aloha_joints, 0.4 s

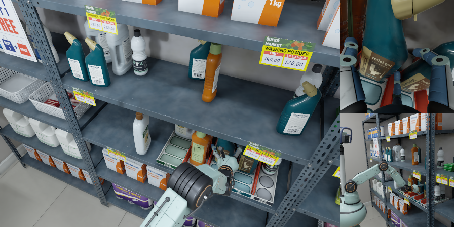R joints 18 53 90 -27 -45 106, 758 -166 111, 96 2 -27, 2 -100 1, 106, tips 0 -95 141, 40 24 147, -37 21 147. Torso joints 313. Base. Camera -38 -195 1071, 66 30 -69, 41 -91 0
[0.310, 0.924, 1.572, -0.471, -0.781, 1.845, 0.75, 0.000, -0.095, 0.141, 0.040, 0.024, 0.147, -0.037, 0.021, 0.147, 0.313, 0.000, 0.000, 0.000]

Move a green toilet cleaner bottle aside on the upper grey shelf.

[0.336, 0.881, 1.684, -0.475, -0.850, 1.821, 0.76, 0.000, -0.095, 0.140, 0.040, 0.024, 0.147, -0.037, 0.021, 0.146, 0.313, 0.000, 0.000, 0.000]
